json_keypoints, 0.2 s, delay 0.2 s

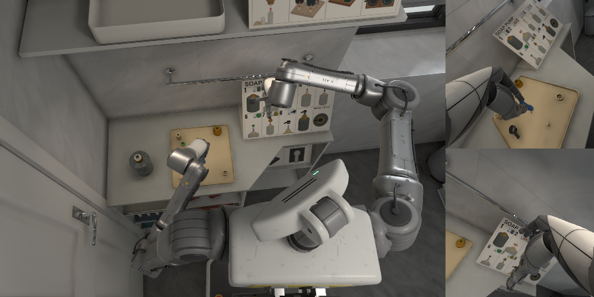R 605 8 361, 0 0 -100, 100 0 0, 104, tips 9 -10 133, 25 112 135, 7 113 135, -11 113 131. L 463 254 155, 4 -2 -100, -89 45 -5, 0, tips 16 -38 134, 18 -59 135, 7 -48 68, -11 -45 61. Camera -58 169 1388, 41 0 -91, 0 -100 0
{"right": {"points": [605.1, 8.1, 481.1, 542.9, 8.0, 361.3, 666.6, 8.0, 361.0], "thumb": [8.8, -10.0, 133.1], "index": [24.9, 112.2, 134.9], "middle": [6.5, 112.7, 135.3], "ring": [-11.4, 113.1, 131.4]}, "left": {"points": [457.9, 256.1, 274.8, 454.0, 258.2, 154.4, 471.9, 249.3, 155.4], "thumb": [16.5, -37.7, 133.8], "index": [17.5, -59.3, 135.0], "middle": [7.0, -47.9, 68.5], "ring": [-10.8, -45.1, 61.1]}}

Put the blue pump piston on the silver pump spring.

{"right": {"points": [604.9, 8.0, 481.2, 542.8, 8.0, 361.3, 666.5, 8.0, 361.1]}, "left": {"points": [459.6, 340.8, 318.4, 455.5, 342.4, 198.1, 473.9, 334.5, 199.0], "thumb": [17.3, -47.6, 130.9], "index": [19.3, -50.3, 132.0], "middle": [6.9, -48.5, 67.4], "ring": [-10.8, -47.1, 60.1]}}
